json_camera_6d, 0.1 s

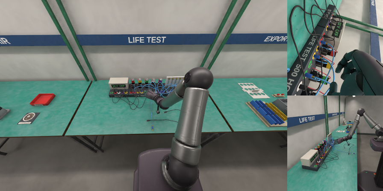R 65 -26 898, 12 -41 91, -98 -19 5, 12, tips 17 28 106, 17 66 108, 6 44 74, -10 40 66, -21 39 59. Base. Camera 783, 0 -67 -74
{"arm": {"position": [0.065, -0.026, 0.898], "rotation": [-0.150, 0.894, 0.422, -0.981, -0.188, 0.050], "gripper": 0.012, "thumb": [0.017, 0.028, 0.106], "index": [0.017, 0.066, 0.108], "middle": [0.006, 0.044, 0.074], "ring": [-0.010, 0.040, 0.066], "little": [-0.021, 0.039, 0.059]}, "base": [0.000, 0.000, 0.000]}

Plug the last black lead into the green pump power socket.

{"arm": {"position": [0.076, -0.019, 0.905], "rotation": [-0.246, 0.902, 0.355, -0.963, -0.268, 0.012], "gripper": 0.012, "thumb": [0.018, 0.028, 0.106], "index": [0.017, 0.066, 0.107], "middle": [0.006, 0.044, 0.074], "ring": [-0.010, 0.041, 0.066], "little": [-0.021, 0.039, 0.059]}, "base": [0.000, 0.000, 0.000]}
